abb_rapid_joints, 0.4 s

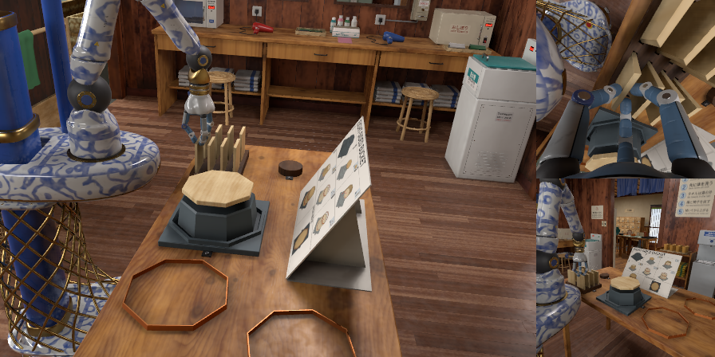R joints -7 9 13 135 -4 36 33, 348 99 121, 0 -1 -100, 99 -17 0, 15, tips 0 -15 147, 14 8 147, -14 8 147. Torso joints 506. Base. Camera 451 -1262 684, 8 89 -45, 100 -6 5
MoveAbsJ [-7.0,8.9,12.9,135.5,-3.9,36.2,32.6], vmax, fine, tool0;
g_MoveTo 15.2;
Set_thumb [0.0,-15.0,147.2];
Set_index [13.8,7.9,146.9];
Set_middle [-13.6,8.2,146.7];
Set_torso [506.5];
Set_base [0.0,0.0,0.0];

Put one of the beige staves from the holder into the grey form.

MoveAbsJ [-7.2,9.5,12.9,135.8,-4.2,35.1,33.0], vmax, fine, tool0;
g_MoveTo 9.4;
Set_thumb [0.0,-14.2,147.0];
Set_index [13.2,8.0,146.8];
Set_middle [-6.8,3.7,146.7];
Set_base [-0.1,0.0,0.0];
